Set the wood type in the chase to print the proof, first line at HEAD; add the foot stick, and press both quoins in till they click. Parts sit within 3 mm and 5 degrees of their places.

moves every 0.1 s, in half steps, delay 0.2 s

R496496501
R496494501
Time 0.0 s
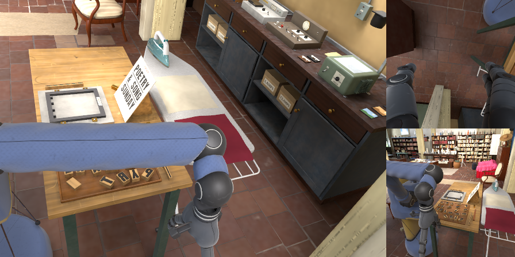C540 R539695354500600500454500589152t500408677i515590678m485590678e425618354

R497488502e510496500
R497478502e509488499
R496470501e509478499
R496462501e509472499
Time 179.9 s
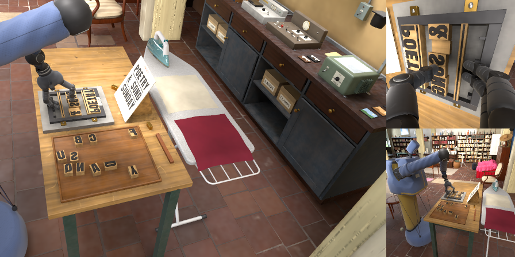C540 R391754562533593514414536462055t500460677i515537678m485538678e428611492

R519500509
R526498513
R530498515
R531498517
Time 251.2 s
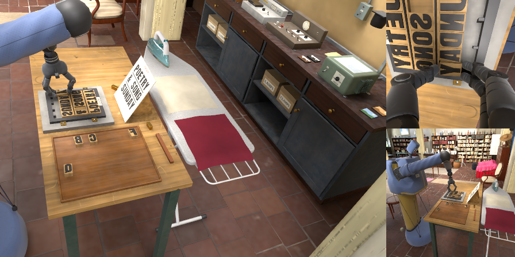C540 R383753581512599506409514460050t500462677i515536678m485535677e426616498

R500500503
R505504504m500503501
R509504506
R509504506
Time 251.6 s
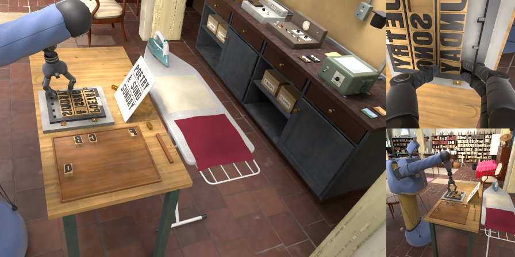C540 R383753581512599506409513460053t500461677i515537678m485538677e426616498

R505502504
R498500501500502497500
R496492501m500498501
R494484499m500498500
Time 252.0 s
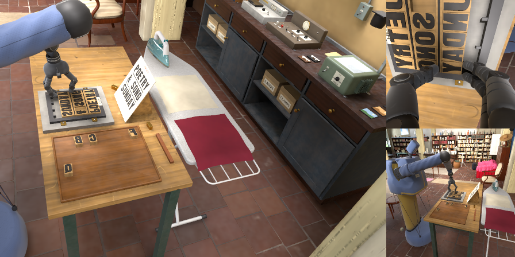C540 R384753581512599506409513461054t500461677i515537678m485539678e427616497

R496480498
R499480498
R508482494
R521484488
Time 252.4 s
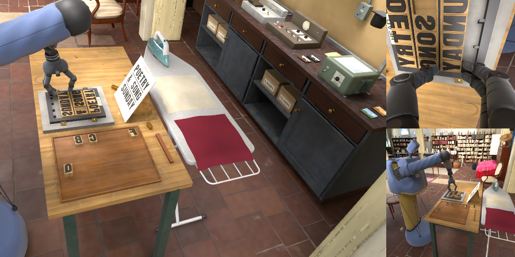C540 R384749581513599506409514461053t500461677i515537678m485537678e426614496

R537488479
R549494473
R563496468e527494447
R577498461
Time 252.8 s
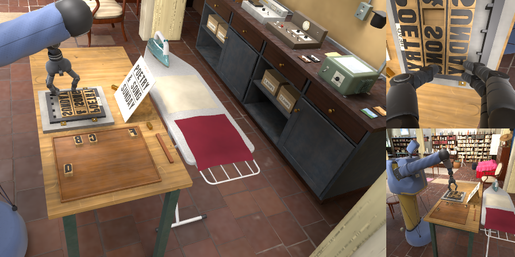C540 R391747577513599506409514461053t500461677i515537678m485537678e430612489

R592496453
R604498447
R616496446e533500411
R619498443e529500412
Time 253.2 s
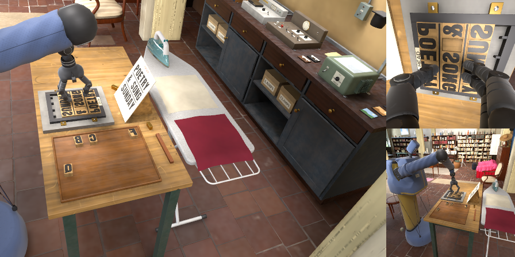C540 R411747567512599506409514461053t500461677i515537678m485537678e437612473

R622496444e527504413
R625498444500500500500e524506415
R624498447498498501500e520512427
R625496449497498502500e517514434
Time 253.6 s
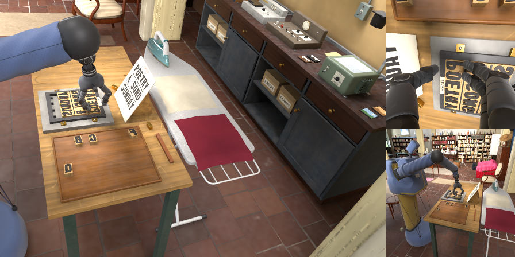C540 R441747552512599506409513461053t500461677i515537678m485537678e442611454

R628496452497498502500e514512446
R627496455498498504500e510512459
R630498455496498505500e509516471
R625498459e508518487
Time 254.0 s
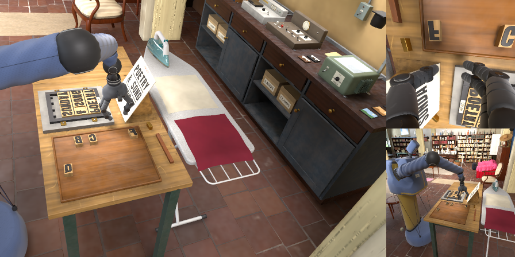C540 R469747541507600504409508459053t500461677i515537678m485537678e445613441

R621496467497500502500e506518501
R614496471496498505500e508528511
R598498480e514546517
R586506486497498502500e513548525
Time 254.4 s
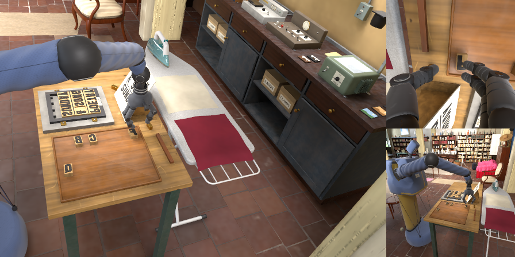C540 R494747533503600502410503457053t500461677i515537678m485537678e446617440

R569520491497498502500
R554532497
R536532499497500500500
R520524501e506538525
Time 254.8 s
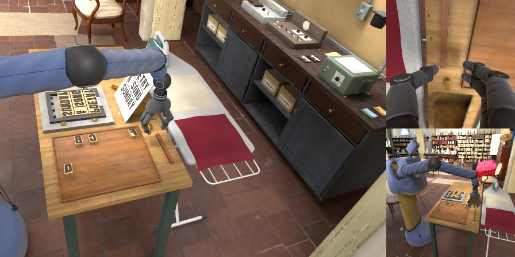C540 R509753531500600500410500456053t500461677i515537678m485537678e448625445

R508512501e505530511
Re505522507
hold
hold
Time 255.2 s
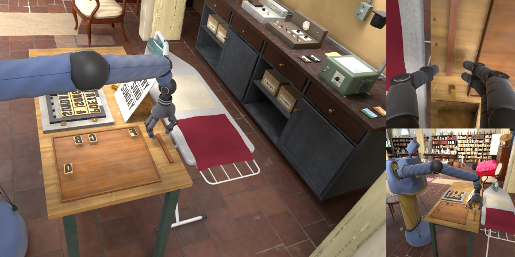C540 R511756531500600500410500456053t500461677i515537678m485537678e449630447

hold
hold
R498496501t500506500i500494500m500495500
R500496503t500505500i500497500m500497500
R500496503500502500500t500504499i500497499
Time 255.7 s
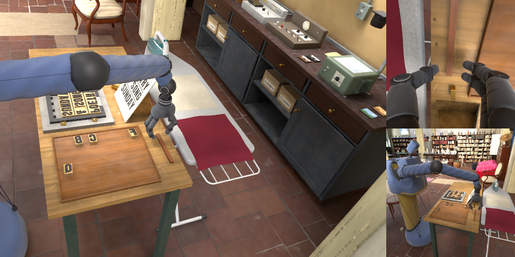C540 R511756531500600500410500456053t500462677i515537678m485537678e449630447

R500498503t500503500i500497500m500498500
R500498503500502500500t500505500i500495500m500496500
R498498501m500496500
R498506501t500504500i500495500m500496500
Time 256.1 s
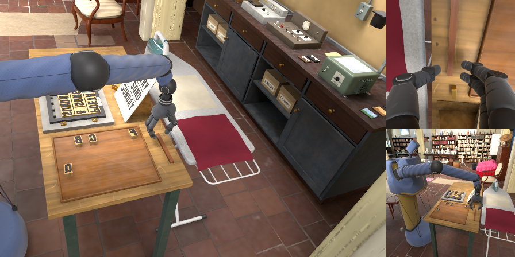C540 R512756532500600500409500458041t500468676i515531678m485532678e449630448

R498518501t500503500i500496500m500496500
R496526501m500496500
R496528501t500503500m500498500
R498524501t500500501m500498500
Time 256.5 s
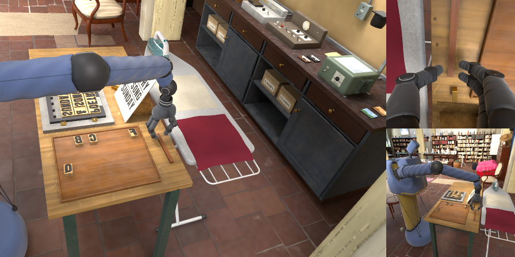C540 R512759532500600500409500458032t500472676i515526678m485528678e450633449

R498514501
R497504502t500499500
R496500501
hold
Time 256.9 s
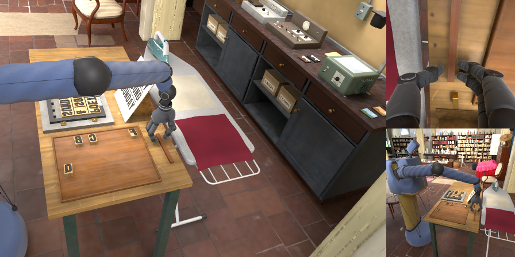C540 R512763532500600500409500458029t500474677i515526678m485526678e450635449

hold
Rt500504500i500496500m500497500
Rm500496500
Rt500505500i500495500
Rt500505500i500496500m500496500
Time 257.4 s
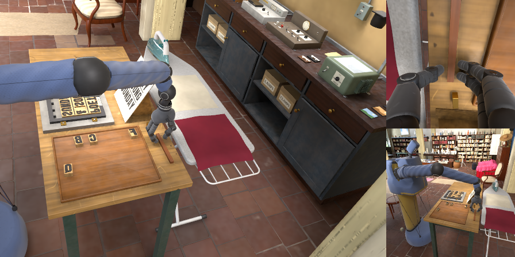C540 R512763532500600500409500458024t500476677i515522678m485523678e450635449

Rt500505500i500496500m500496500
Rt500505500i500496500m500496500
Rt500505500i500495500m500496500
Rt500505500i500495500m500496500
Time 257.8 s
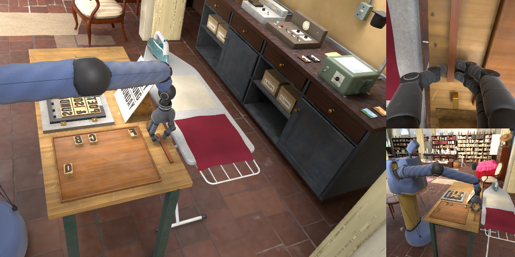C540 R512763532500600500409500458016t500480677i515518678m485519678e450635449

Rt500500499i500501500m500496501
Rt500505498i500497499m500498499
Rt500512495i500491497m500493497
Rt500519492i500486495m500488495
R497498500t500519491i500485494m500486494
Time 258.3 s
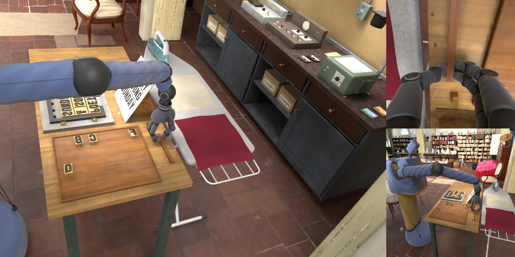C540 R512763532500600500409500458014t500481677i515517678m485517678e450635449

R497492500t500519492i500484494
R497480500t500518492
R496462501
R494448502
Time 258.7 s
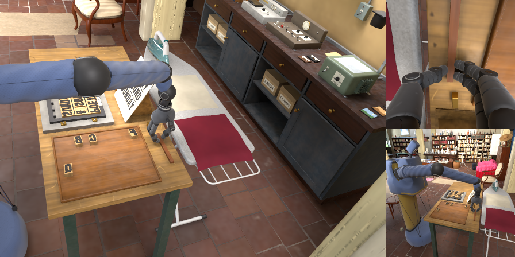C540 R512763532500600500409500458011t500483676i515517678m485517678e450634449

R485442503
R473444504
R460454506e494472492
R446472506e496480491
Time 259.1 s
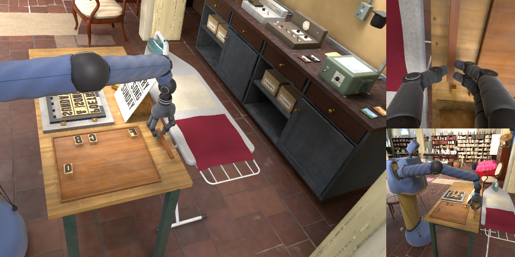C540 R509751532500600500409500458011t500483676i515517678m485517678e449627446

R430482512e498488487
R417494514501502502500e501496484
R402496517
R387498520
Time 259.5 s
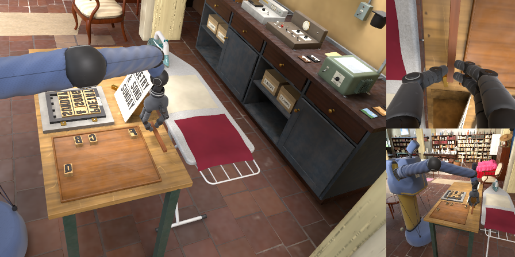C540 R495747534501600500409501458011t500483676i515517678m485517678e448623441

R375496527
R367498530e499498506
R364498532e498498514
R363498535501500502500e498502521
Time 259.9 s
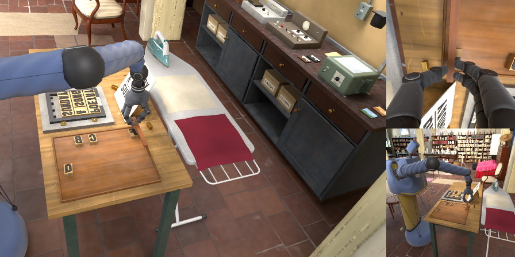C540 R474747539501600501409501459011t500483676i515517678m485517678e448621439

R365498538e498504528
R367498540e496504539
R368498541500502503500e494506548
R367498544e493506556
